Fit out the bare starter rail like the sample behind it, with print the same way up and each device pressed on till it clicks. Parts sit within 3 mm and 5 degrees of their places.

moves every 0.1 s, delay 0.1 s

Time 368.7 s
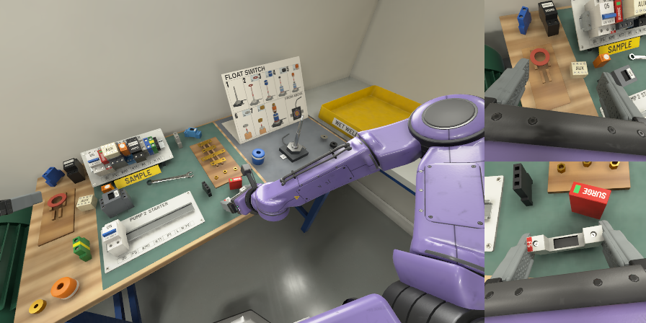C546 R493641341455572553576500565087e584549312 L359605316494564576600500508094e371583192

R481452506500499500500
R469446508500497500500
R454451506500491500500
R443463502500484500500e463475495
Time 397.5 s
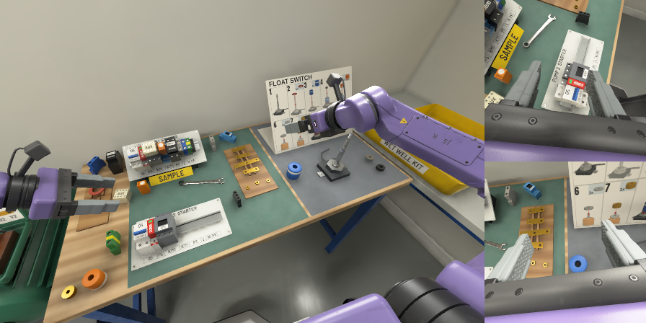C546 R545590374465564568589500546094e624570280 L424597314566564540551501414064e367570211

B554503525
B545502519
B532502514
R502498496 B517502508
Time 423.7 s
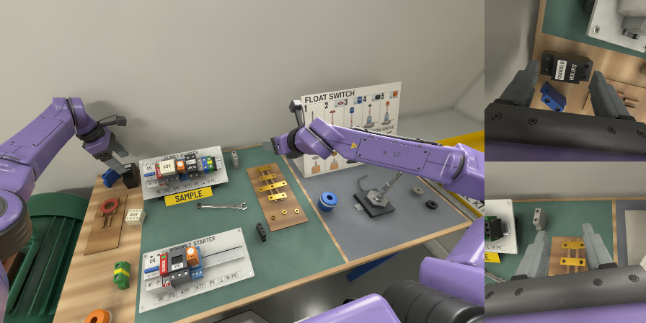C546 R523604368464564568589500546046e617566291 L395625365519598507532500405071e405569280

L503515498
L503521498
L501520499
L500516500
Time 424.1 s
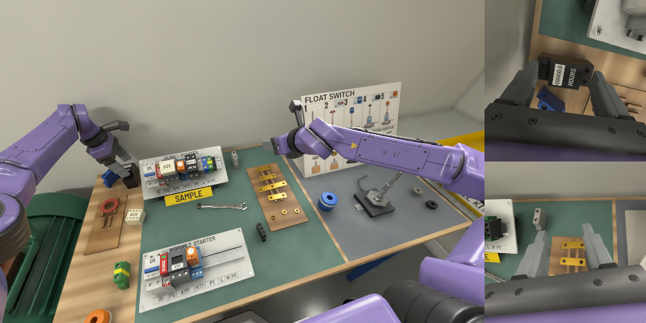C546 R523604368464564568589500546046e617566291 L396631364520598507532500405071e404570279

L500509500500500500460
L500503500500500500460
R500500500 L500500500500500500460
L500500500500500500490
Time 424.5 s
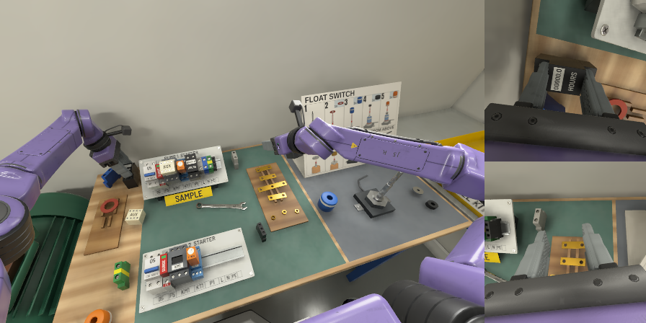C546 R523604368464564568589500546046e617566291 L396634364520598507532500405044e403572279

L500497500500500500490
L500483499500500500490
L501465499
L502445497
L504433495
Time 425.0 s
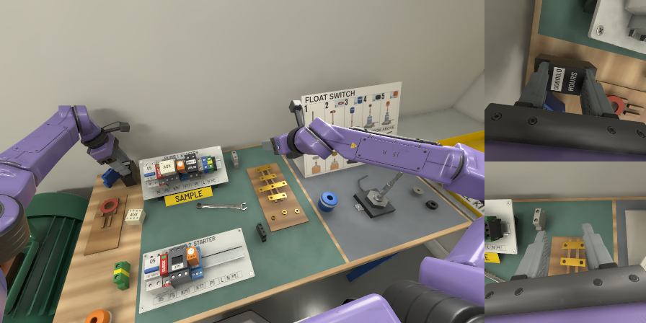C546 R523604368464564568589500546046e617566291 L396629364520598507532500405044e403569278

L507427493
L511428490
L521435482
L532444472500501500500
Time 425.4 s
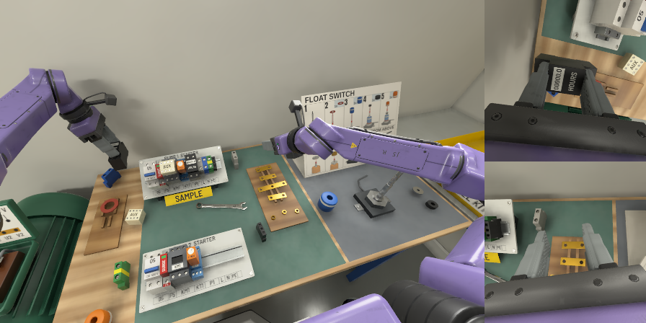C546 R523604368464564568589500546046e617566291 L399603362520598507533500405044e403557276

L543460462
L551474455
L556487452499501499500
L557495451499502499500
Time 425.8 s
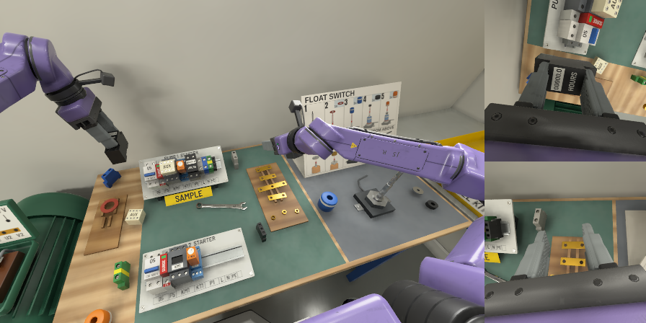C546 R523604368464564568589500546046e617566291 L413587350519598508532501405044e395544263

L558499451
L558500451
L558500450499501500500
L557500450
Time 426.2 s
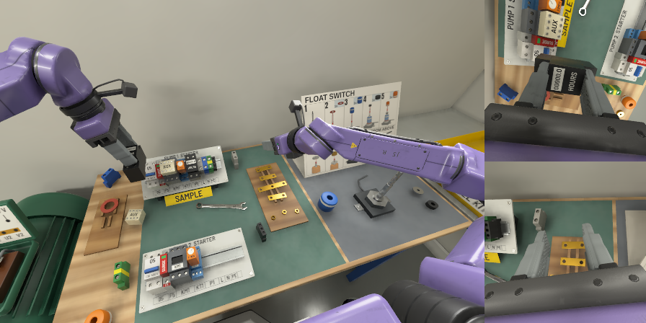C546 R523604368464564568589500546046e617566291 L434586332520598507530501405044e388540253

L557499451499502499500
L557500451
L557504452
L557511452500501500500
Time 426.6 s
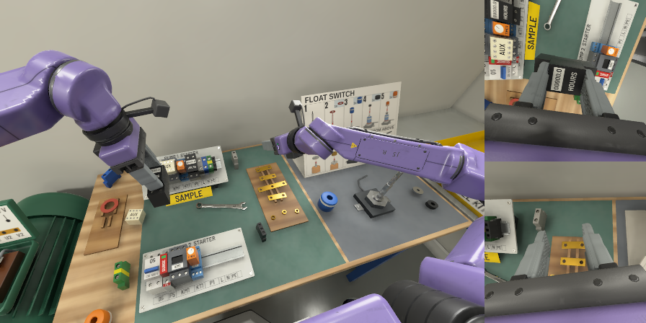C546 R523604368464564568589500546046e617566291 L454586315520598506529500404044e387538249

L552524455
L546538461500501499500
L533554472e508507518
L521564482
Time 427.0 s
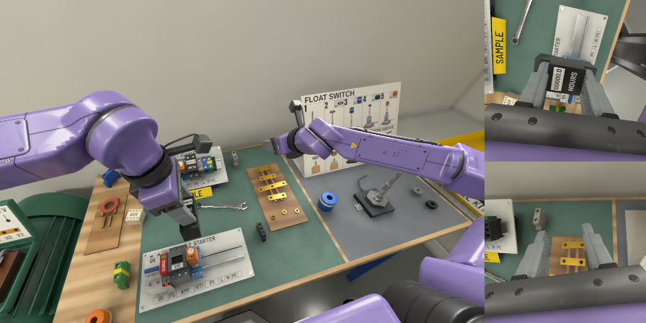C546 R523604368464564568589500546046e616566291 L473593298519598507528501404044e390536252

L512569489
L507567493
L503556495
L499542496
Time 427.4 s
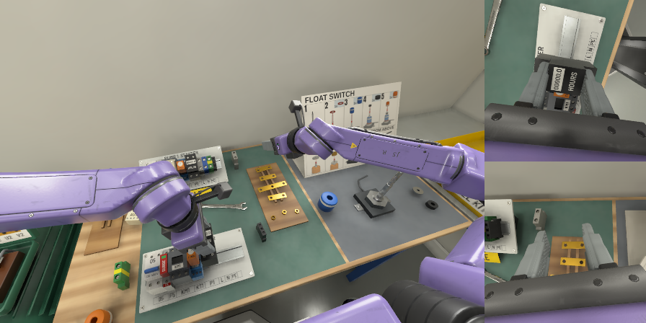C546 R523604368464564568589500546046e617566291 L479617293520598506528500404044e393541260

L498524497
hold
L500502500
hold
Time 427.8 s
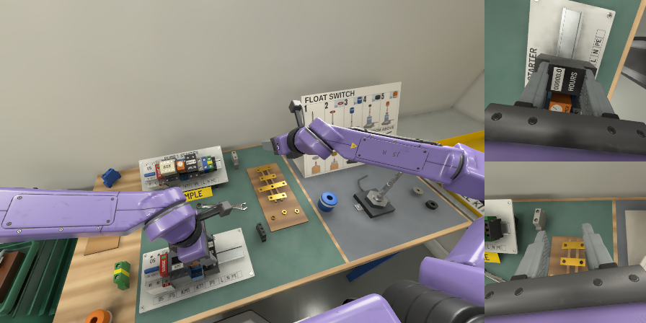C546 R523604368464564568589500546046e617566291 L479629292521598506528500404044e393546263

hold
hold
L495501498
L492503497500501500500
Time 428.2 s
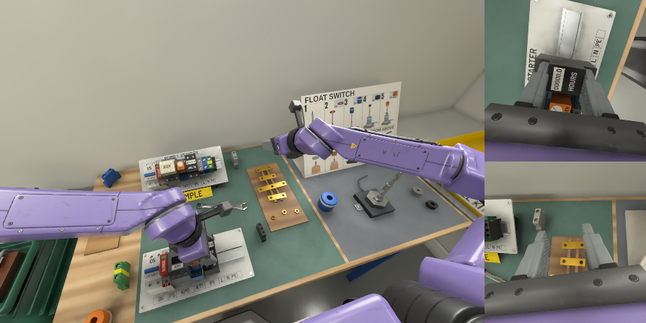C546 R523604368464564568589500546046e617566291 L479629292520598506528500404044e393546263

L492505498
L495506499
L498508500
L498509499
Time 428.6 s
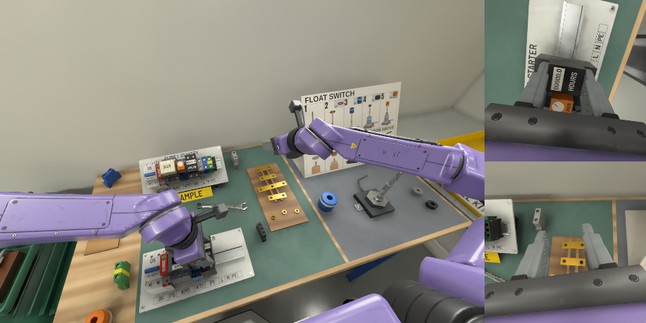C546 R523604368464564568589500546046e617566291 L477630292521598506527500404044e391547262

L498507499
hold
hold
hold
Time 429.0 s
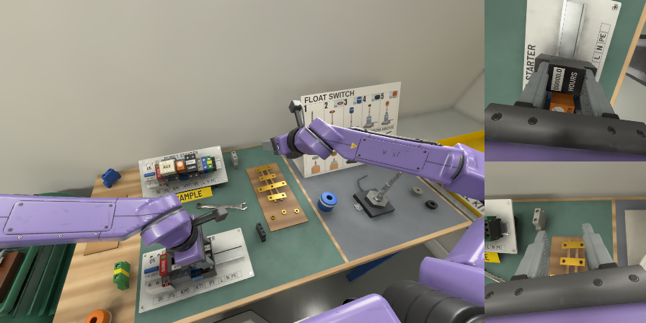C546 R523604368464564568589500546046e616566291 L477633292521598506527500404044e391548263

L498505499
L498508499
L498512499
L498514500
L498515500
L498514499499500501500
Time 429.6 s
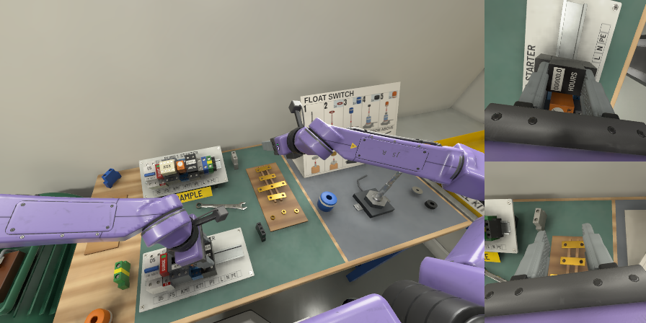C545 R523604369464564568589500546046e616566292 L477633292521598506527501404044e391548264

hold
hold
hold
L498508499
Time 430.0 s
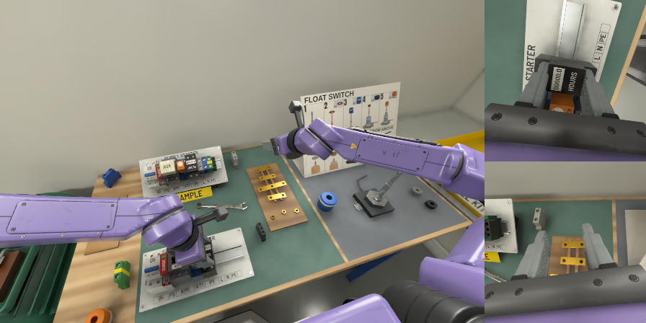C545 R523604369464564568589500546046e616566292 L477633292521598506527501404044e391548264

L499502499
L499500499
L499498499
hold
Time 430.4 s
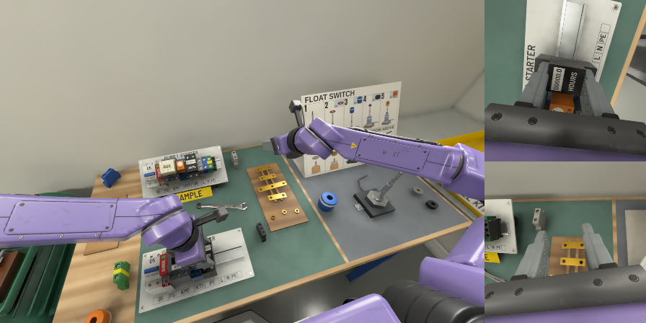C546 R523604368464564568589500546046e617566291 L477633292521598506527500404044e392547263

hold
hold
L500499499500500500500
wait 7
L500499499500500500519
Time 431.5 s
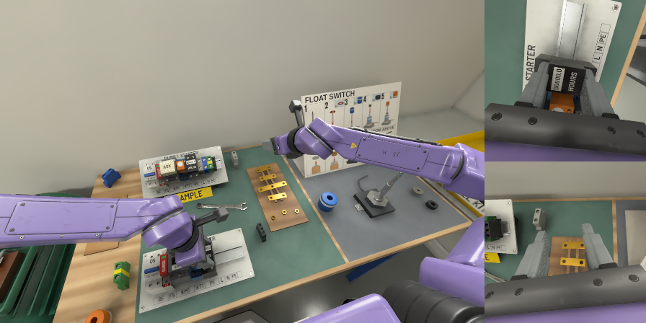C546 R523604368464564568589500546046e617566291 L477633292521598506527501404044e392547263

L500500499
R500500500500500500540 L500500500
R494504503498494498500 L499490501
R486509507495485496500 L499474502500499500500
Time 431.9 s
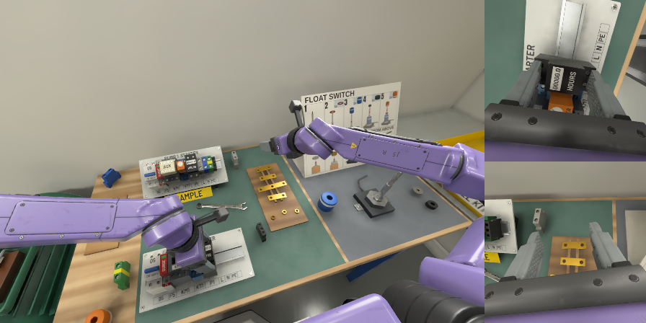C546 R523604369464564568589500547079e617566291 L477633292521598506527501404063e392547263

R478514511493476495500 L496461508501492496500
R475516512492471494500 L490456518503482492500
R474517513492469493500 L485457526505474488500
R474517513493468492500 L483459530506470488500
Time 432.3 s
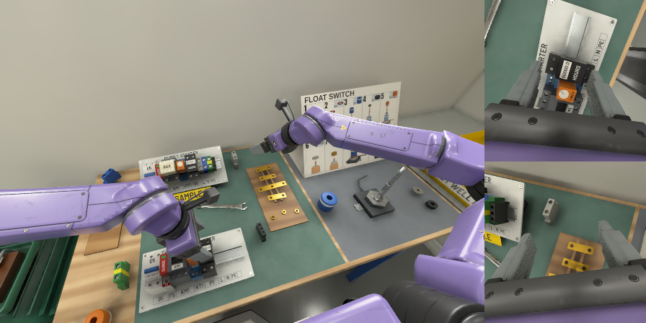C546 R515610372452573549571500571086e612564297 L475619296526596512540501408063e388545257

R474517513494468491500 L482460532508469488500
R475517513495468491500 L482460532509469489500
R477518513496468490500 L481460532511470490500
R477517513497468490500 L480460532511470491500
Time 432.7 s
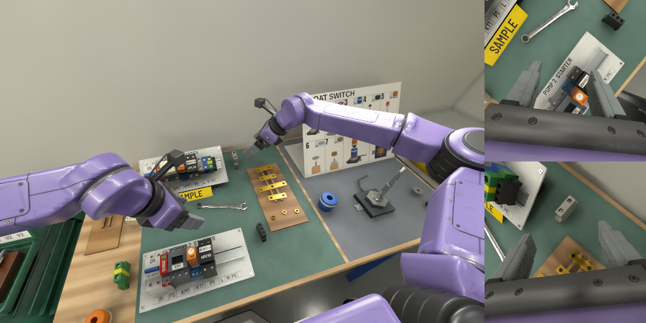C546 R505617378447583518532500595086e595562311 L467602309531588536576500435063e380544244

R477517513498469489500 L479460532512469492500
R478517514500469489500 L479460532513469493500
R481519513501473491500 L478460532514469494500
R486521511501478493500 L478460531515469496500
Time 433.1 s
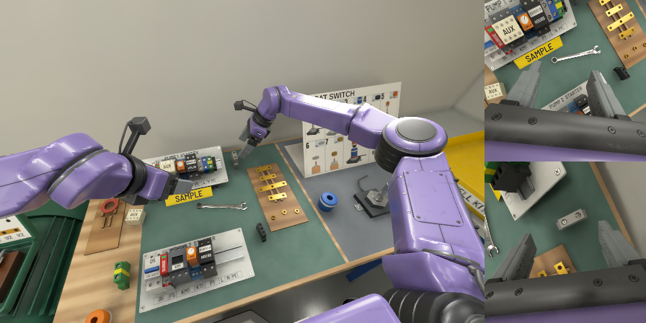C546 R498623382455589498498501600086e579563318 L461589319522579557593500464063e380542240

R492518507501486495500 L478460530515470498500
R497510504 L479461528514471499500
L484470520511478500500
L491484510506488500500
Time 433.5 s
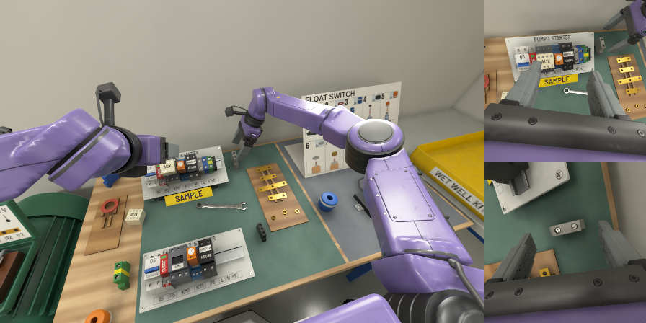C546 R495628385460591492481501598086e565567322 L452574330499567574600500502063e385534239

hold
hold
hold
hold
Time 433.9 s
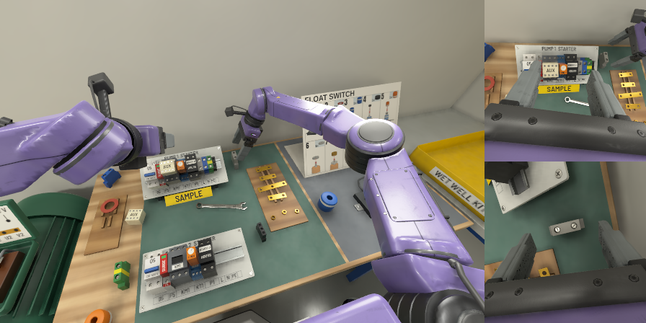C546 R495628385460591492481500598086e566567322 L451572332494564576600500508063e387532240

hold
hold
R501500500
L500500500
hold
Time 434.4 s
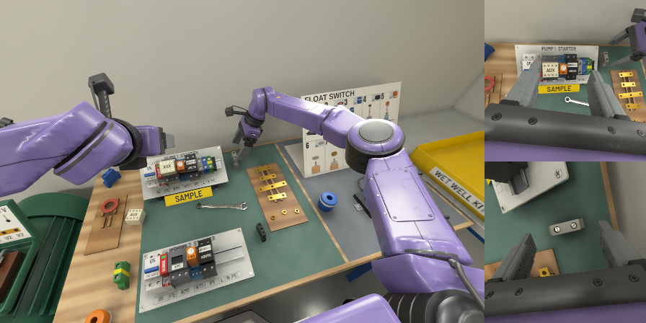C546 R495628385460591492481500598086e565567322 L451572332494564576600500508063e387532240

hold
R497506499500496500500
R495513499500492500500
R495519499
R497522500
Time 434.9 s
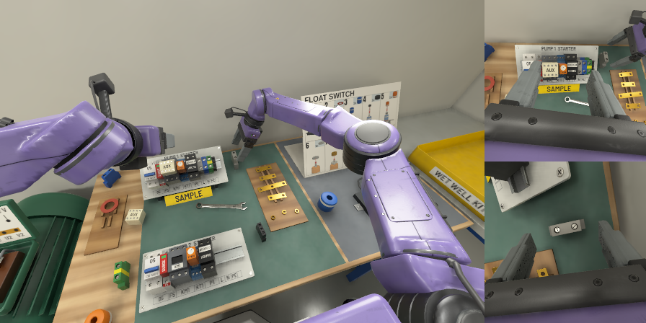C546 R494630385461591490477500597086e564568322 L451572332494564576600500508063e387532240

R500523500
R501523500
R501522500
R499521500
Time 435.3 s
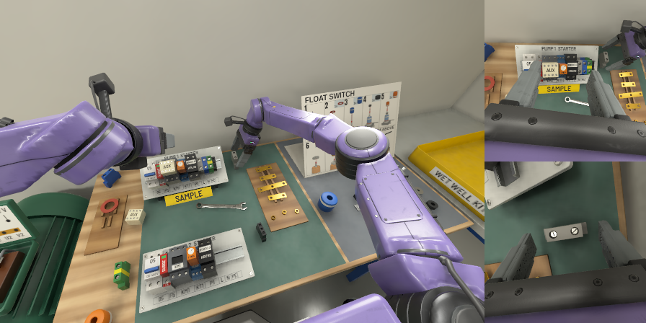C546 R494638385461591489474500597086e562572322 L451572332494564576600500508063e387532240

R499516500
R500509500501500500460
R501503500501500500460
R501500500500500500460
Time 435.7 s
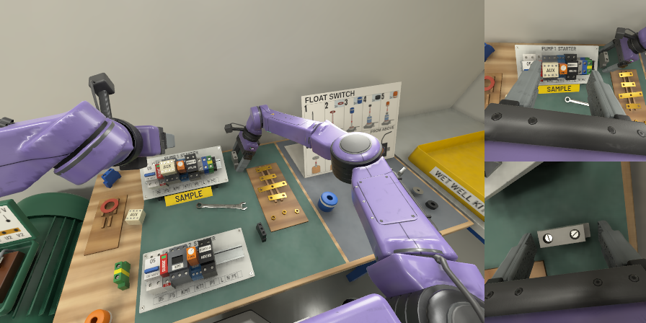C546 R494645385461591489474500597071e561576322 L451572332494564576600500508063e387532240

R500500500500500500490
R500498499500500500490
R502489493500500500490
R505481484
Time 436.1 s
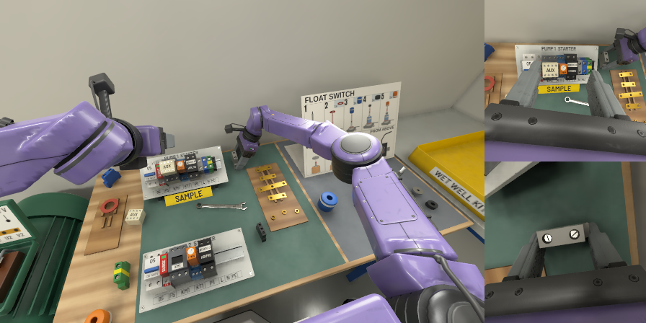C546 R494645384461592490474500597059e563575322 L451572332494564576600500508063e387532240

R509481465
R513488446
R513494433
R511496429
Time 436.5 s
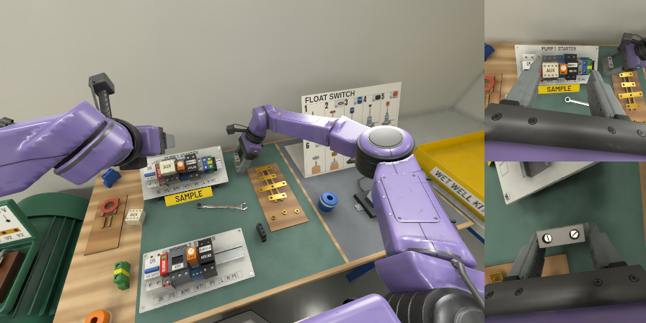C546 R497639374461592491475499597059e575569320 L451572332494564576600500508063e387532240

R507497428499499500500
R505497428
R502497428
R500496428499499500500
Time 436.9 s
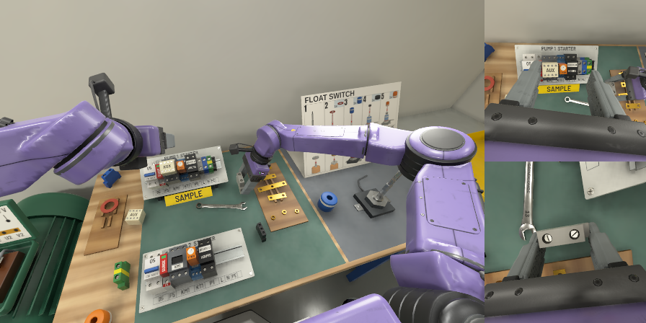C546 R500638348461592491474499597059e592565313 L451572332494564576600500508063e387532240

R497496428
R494496429
R490496430
R485496431499499500500
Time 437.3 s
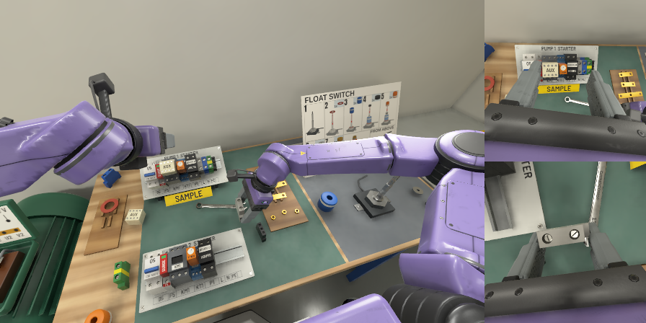C546 R499636321461591490474499596059e599563308 L451572332494564576600500508063e387532240

R476496439
R470499450
R473508468
R481517483
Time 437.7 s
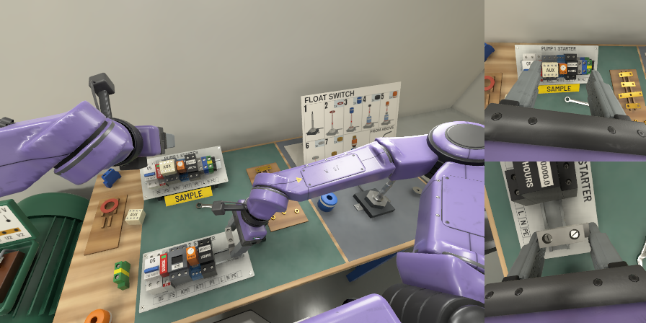C546 R491635299461592490473499596059e592560312 L451572332494564576600500508063e387532240

R491515495
R497508499
hold
hold
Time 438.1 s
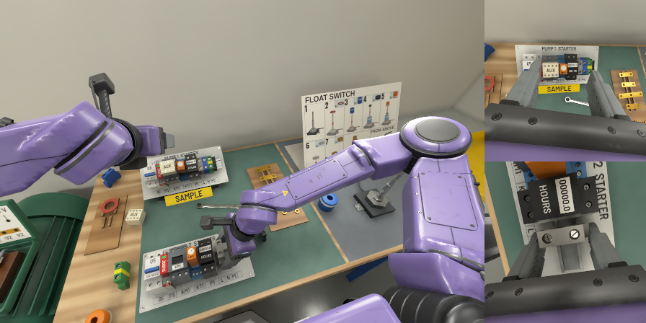C546 R486640294461591489473500596059e586561315 L451572332494564576600500508063e387532240

R500500500
hold
hold
hold
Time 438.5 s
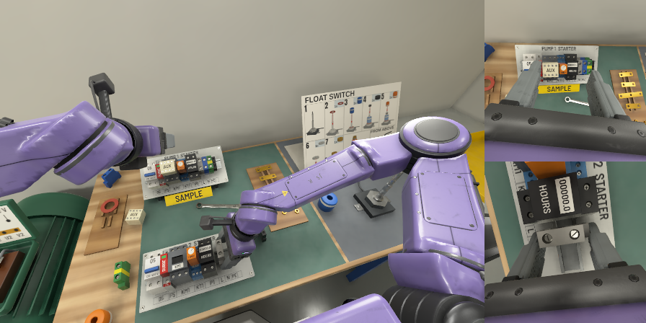C546 R487640294461591489473500596059e586561315 L451572332494564576600500508063e387532240

R500500501
hold
hold
hold
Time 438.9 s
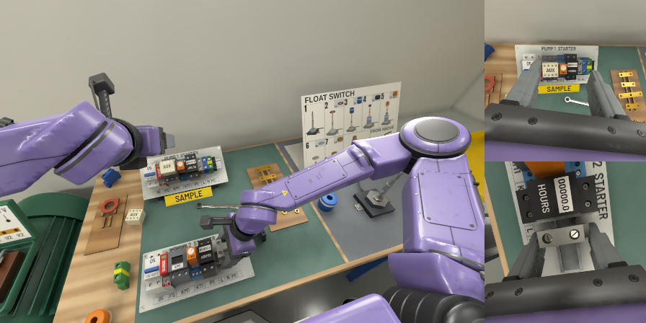C546 R486640295461591489473500596059e586561315 L451572332494564576600500508063e387532240

R495501498
R490503496500499500500
R490504496
R494505498
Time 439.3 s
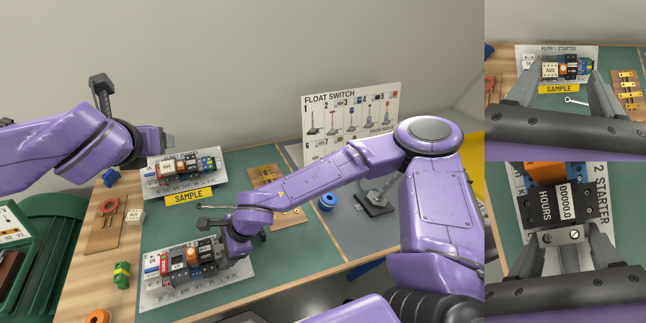C546 R484641294461591489472500596059e583561316 L451572332494564576600500508063e387532240

R498506499
R498509499
R498507499
hold
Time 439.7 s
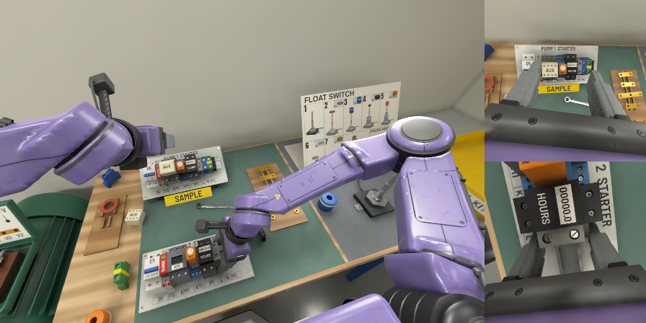C546 R484643294461591489473500596059e581562317 L451572332494564576600500508063e387532240

hold
R498505499
R498508499
R498511499
R498514499
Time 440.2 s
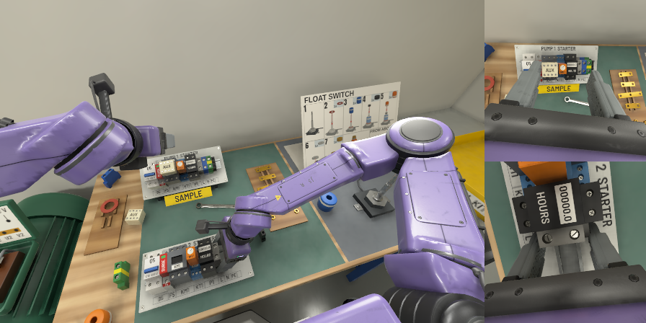C546 R483644294460591490473499596059e581563318 L451572332494564576600500508063e386532240

hold
hold
hold
R499507499
R499502500
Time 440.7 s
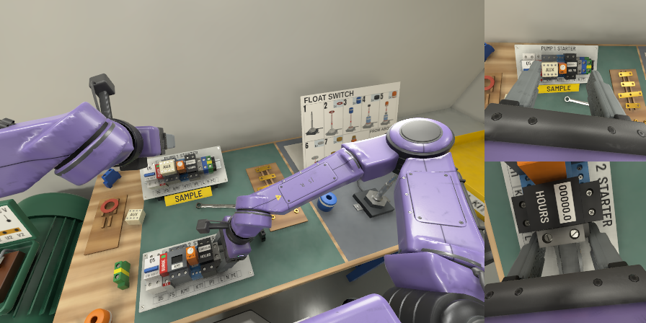C545 R483644294460591489473499596059e581563318 L451572332494564576600500508063e386532240

R499499500
R499498500
R499497500
hold
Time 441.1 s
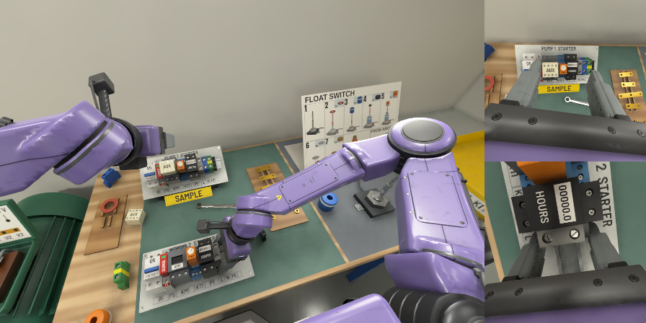C546 R484644294460591489473500596059e582563317 L451572332494564576600500508063e387532240

hold
R499500500500500500500
hold
hold
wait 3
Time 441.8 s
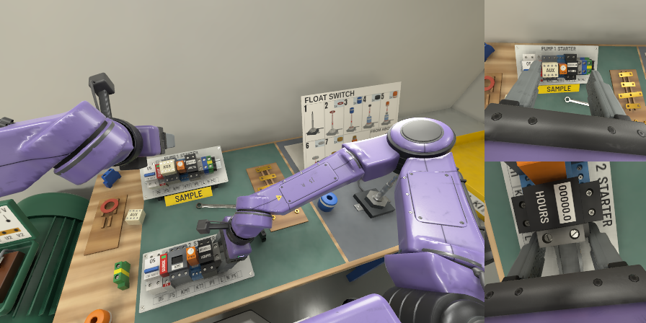C546 R484644294460591489473500596059e582563317 L451572332494564576600500508063e387532240

hold
hold
R500500500500500500519
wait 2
R500500500
